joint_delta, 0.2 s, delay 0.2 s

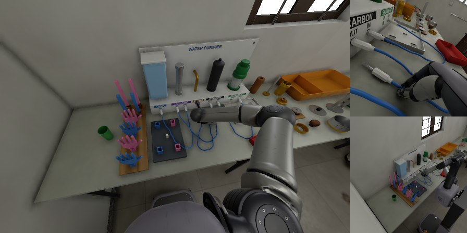R joints 95 49 52 100 54 87 -3, 501 -308 13, 40 -12 -91, -30 -95 0, 0, tips 14 30 106, 14 45 106, 5 36 61, -8 34 55. Torso joints 809. Base. Head -11 53. Camera 124 -16 623, 59 -11 -80, -19 -98 0

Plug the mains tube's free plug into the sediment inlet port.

R533570449625394465463501t499513496i502490496m500500496r500500497 B500500500
